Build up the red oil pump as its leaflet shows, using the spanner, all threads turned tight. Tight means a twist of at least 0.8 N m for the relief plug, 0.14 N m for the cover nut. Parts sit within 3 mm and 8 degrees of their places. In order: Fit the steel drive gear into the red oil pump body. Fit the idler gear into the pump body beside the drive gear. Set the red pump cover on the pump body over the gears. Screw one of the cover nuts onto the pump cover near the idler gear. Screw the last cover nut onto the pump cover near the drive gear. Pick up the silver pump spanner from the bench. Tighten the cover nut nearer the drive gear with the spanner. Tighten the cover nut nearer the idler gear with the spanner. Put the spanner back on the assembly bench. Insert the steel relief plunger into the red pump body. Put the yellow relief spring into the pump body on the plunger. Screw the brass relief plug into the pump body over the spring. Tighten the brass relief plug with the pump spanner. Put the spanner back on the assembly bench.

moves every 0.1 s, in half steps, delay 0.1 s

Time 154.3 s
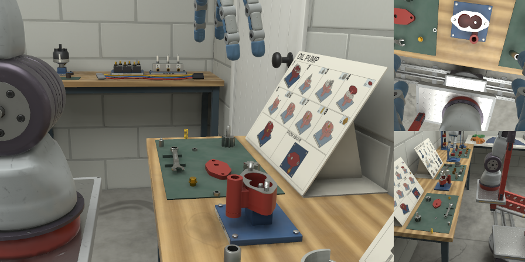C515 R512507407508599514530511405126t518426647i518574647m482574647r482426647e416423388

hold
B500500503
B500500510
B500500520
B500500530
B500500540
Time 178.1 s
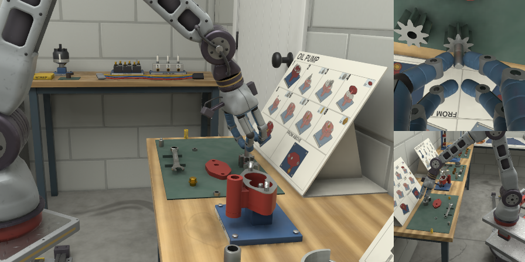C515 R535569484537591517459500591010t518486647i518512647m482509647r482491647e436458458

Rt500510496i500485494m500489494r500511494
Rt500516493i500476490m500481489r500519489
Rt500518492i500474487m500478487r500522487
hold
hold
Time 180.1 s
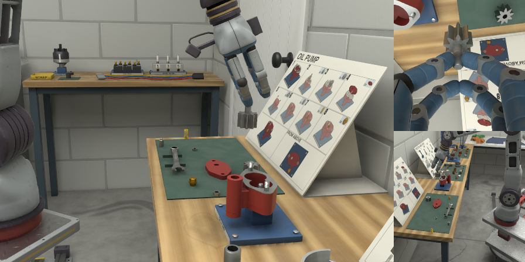C515 R528535435540592500501500600005t519488646i518510647m482505645r482495645e413452447

R488536406498516498500
R492532434
R496526458500504500500
R498514480
hold
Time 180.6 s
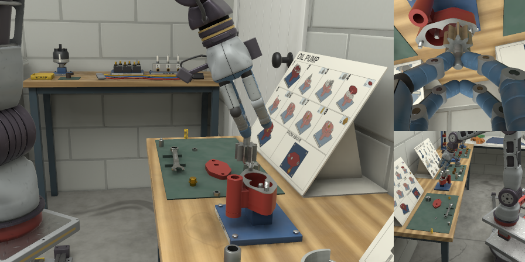C515 R526543415541591496511499599005t519488646i518510647m482505645r482495645e416452444

R500500500
hold
hold
hold
R500500500
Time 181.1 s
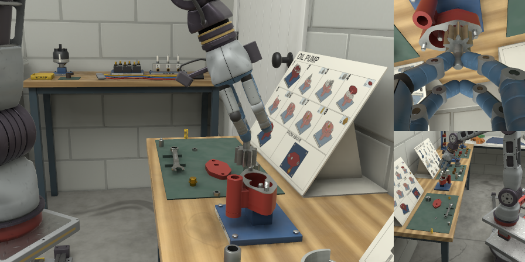C515 R526543415541591496511500599005t519488646i518510647m482505645r482495645e416452444

R504504500
R506508500
R508508498500498500500
R508506498
R508506498
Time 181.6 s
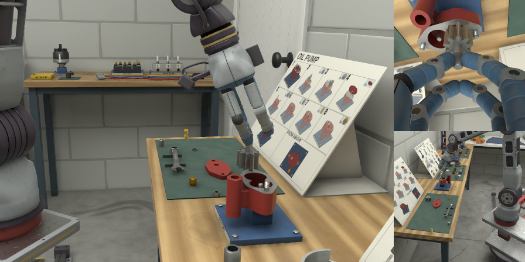C515 R527545415541591496510500600005t519488646i518510647m482505645r482495645e418453444

R506508500498498498500
R506508498
R508508498
R508508498500498500500
R506506500
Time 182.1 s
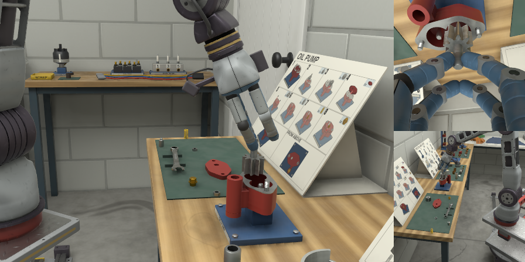C515 R529547415542591496509500600005t519488646i518510647m482505645r482495645e420453443

R504506500
R502510500
R500510500
R500510500
R500510500
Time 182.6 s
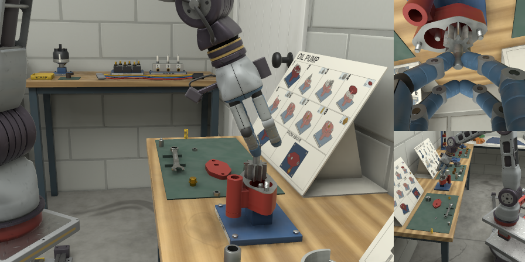C515 R530550414542591496508500600005t519488646i518510647m482505645r482495645e422454443

R500512500
R500510500
R500510500
R500510500
R500510500t499517492i501475486
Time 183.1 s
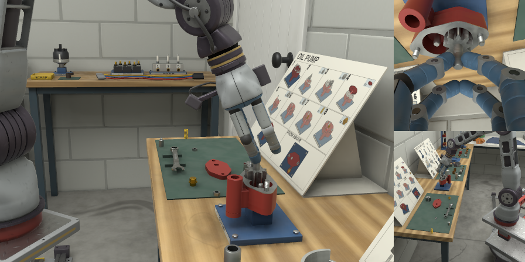C515 R530553415542591496508500600005t519488646i518510647m482505645r482495645e423454442

R500510500
R498510500i501475486
R500510500
R500508500
hold
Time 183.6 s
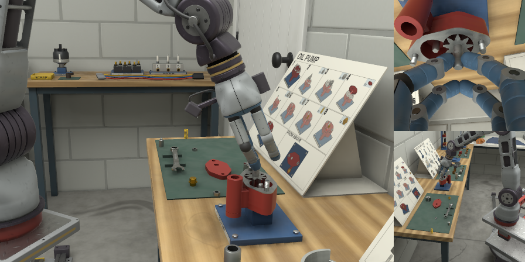C515 R530556415542591496508500600005t518488647i518509646m482505645r482495645e424454442

hold
R500500500
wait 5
Rm500480488r500520488
Rm500481488r500519488
hold
Rt500511495i500483492m500488493r500512493
Rt500503499i500496498m500499499r500501499
Rt500499500i500501500m500503501r500497501
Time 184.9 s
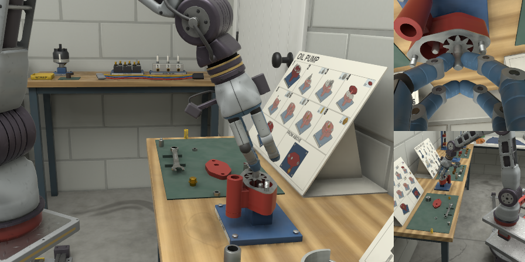C515 R530556415542591496508500600006t518488647i518510646m482506645r482494644e424454442

Rm500504501r500496501
Rt500499499
Rt500499500i500500499
Rt500496500i500503500m500504500r500496500
Rt500493500i500507500m500509500r500492500
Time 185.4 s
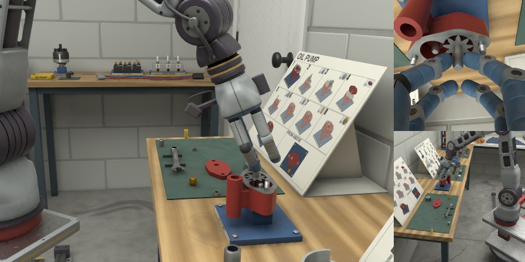C515 R530556415542591496508500600010t518486647i518512646m482509646r482490645e424454442

Rt500495500i500507500m500509501r500492501
Rt500499500i500504500
R500496500t501500500i500503500m500504501r500495501
R500484500t501496500i500505500m500506500r500493500
R502472508500502500500t500492500i500508500m500509500r500491500
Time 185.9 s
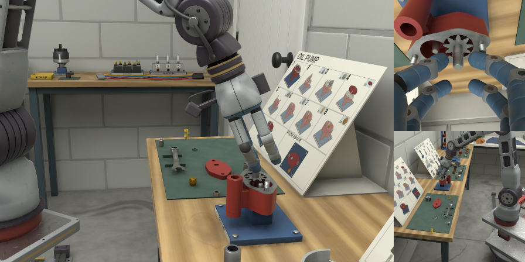C515 R530555415542591496508500600022t518481647i518518646m482519647r482482646e424454442

R504464532502506500500t500490500i500511500m500510500r500490500
R506470560502512502500t500490500i500511500m500511500r500489500
R510490586502518504500
R512512604502522506500i500505500r500495500
R512528610502526506500
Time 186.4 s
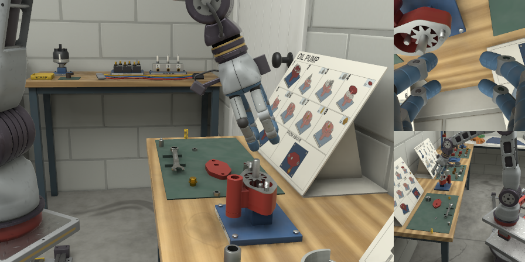C515 R532550432538592492521500598049t519467647i518532647m482532647r482468646e422454447

R510538610502528504500
R510544606502528504500
R510546600502524504500
R510544588502518502500
R508536572502514500500
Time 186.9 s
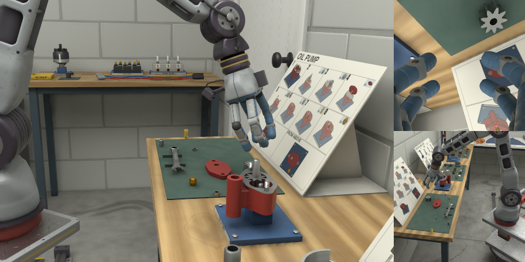C515 R535561457533593485541501591050t519467647i518533646m482533647r482467646e431456454

R506528550
R504518532500502500500
R502508514
R500502504
hold
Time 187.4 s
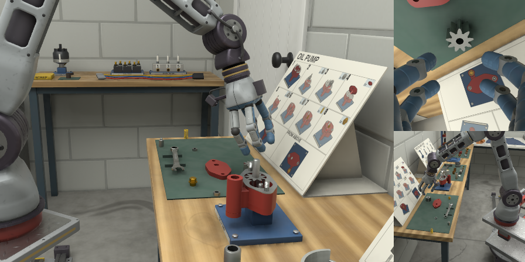C515 R536566467532593483545500589050t519467647i518533646m482533647r482467646e437459459

hold
R504514500t500502500i500498500m500498500r500502500
R508526498t500504499i500494499m500494499r500505499
R508536498t500501500i500499500m500499500r500501500
R504538498i500499500m500499500
R502536500i500501501r500499501
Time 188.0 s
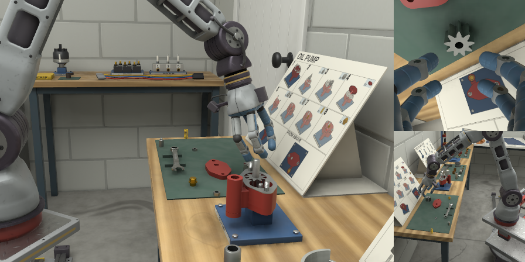C515 R538572467532593483545500589044t519470646i518530646m482530646r482470646e441460460

R500528500m500501500
R500516500502500500500
hold
hold
Rt500502500i500498500m500499500r500502500
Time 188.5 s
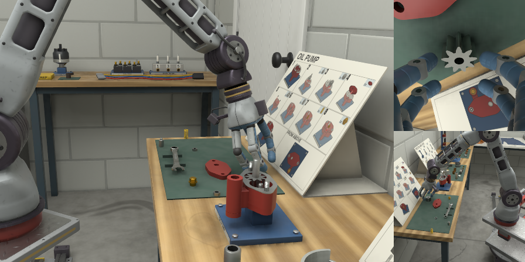C515 R538577467532593484545500589046t519469647i518531647m482531646r482469647e443461460

Rt500505500i500494500m500495500r500506500
Rt500509500i500491500m500492500r500509500
Rt500511500i500489500m500489500r500511500
Rt500505500i500494500m500489500r500506500
Rt500501500i500499500m500496501r500506500
Rm500496500
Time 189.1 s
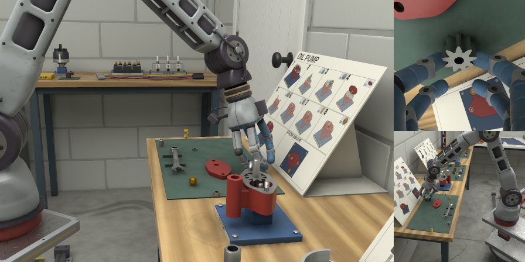C515 R538577467532593484545500589029t519478647i518522647m482520646r482479647e443461460

Rt500508498i500488496m500493497r500509497
Rt500515495i500479492m500484493r500517493
hold
Rt500508497i500487496m500497499r500504498
Rr500497501
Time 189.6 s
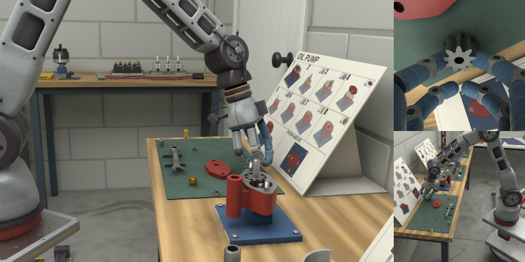C515 R538577467532593484545500589025t519480646i518521647m482508642r482493642e443461460

Rm500503502
Ri500488496
hold
R500498500
R500488500
R500474500
R500458498
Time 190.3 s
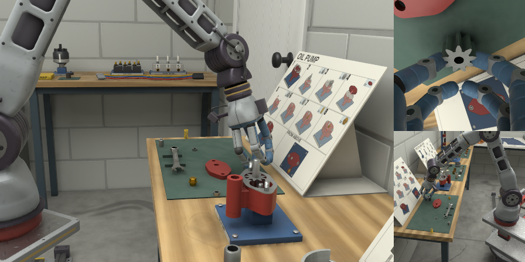C515 R538575467532593484545500589026t519479646i518521647m482510644r482491643e443461460

R498442494500502500500
R498422482t500510496i500485495m500497498r500503499
R496406468500504500500t500512496i500482494m500495497r500505498
R496400450500504498500t500514495i500480492m500493496r500507497
R494404434500506496500t500515495i500477492m500493497r500508497
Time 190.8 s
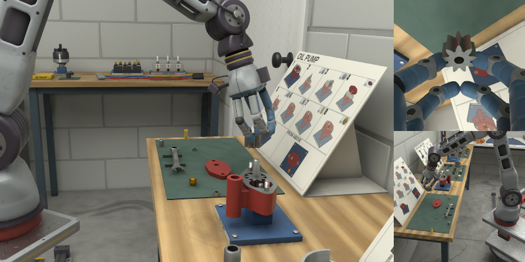C515 R537553460532593483547499588025t519480646i518521647m482507642r482494642e431456456

R492416418500508498500t500517493i500475490m500491496r500509496
R492426406500508498500i500474489m500491496r500509496
R492442396498508498500i500475489r500508496
R492456388498510500500t500516494i500477490m500493497r500507497
R492480384500510502500
